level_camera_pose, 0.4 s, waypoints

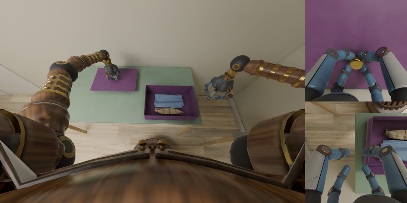R 452 660 405, 0 100 -5, -70 4 72, 56, tips 0 -38 179, 38 0 179, 0 38 179, -38 0 179. L -403 850 733, 0 100 0, -72 0 -70, 17, tips 0 19 174, 17 0 173, 0 -17 173, -18 0 174. Base. Head 0 62. Camera 1716, 0 89 46, 100 0 0
R613665351500600495430504572056t500500500i500500500m500500500r500500500 L399713433500600500428500430017t500500500i500500500m500500500r500500500 B500500500 E500500

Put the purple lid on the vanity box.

Ri501500500 L404693430501600500428500430002t500488492i477501486m501522485r523500484 E501500
